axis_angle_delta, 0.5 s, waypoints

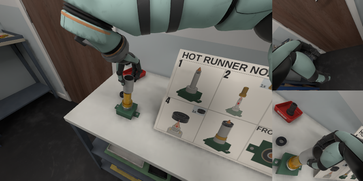R 522 -77 169, 0 0 -100, 50 -87 0, 30, tips 13 19 104, 18 62 105, 4 61 105. L 562 340 203, 0 0 -100, -100 0 0, 51, tips 13 -7 105, 18 -71 106, 3 -71 105. Base. Head -14 24. Camera 247 -21 373, 72 -23 -66, -23 -97 8

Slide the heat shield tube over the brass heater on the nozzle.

right position: -0.1 0.1 -0.5; rotation: -0.31 0.95 0.02 1.5; gripper: 1.6; thumb: 0.1 1.7 -0.4; index: -0.1 -1.2 -0.3; middle: 0.0 -0.5 -0.2
left position: 0.1 0.0 -0.1; gripper: 5.1; thumb: 0.0 0.0 0.0; index: 0.0 0.0 0.0; middle: 0.0 0.0 0.0
base: 0.0 0.0 0.0
head: 0.1 0.0
